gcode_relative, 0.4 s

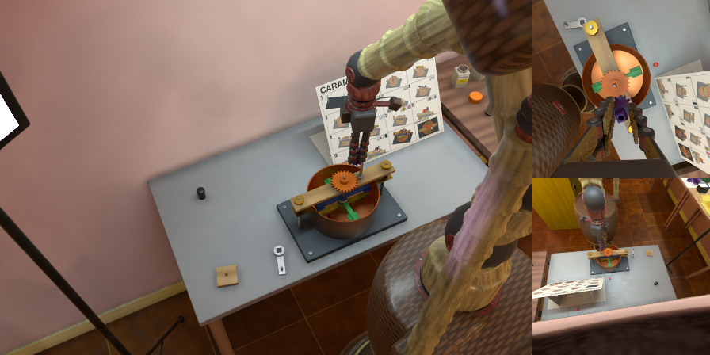R 429 -63 1073, 0 0 -100, 85 -53 0, 23. Camera -149 565 2067, 52 -31 -79, -59 -81 -7

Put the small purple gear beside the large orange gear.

G91 G1 X-1.7 Y-3.6 Z-1.6 A0.0 B0.0 C0.0 S17.1
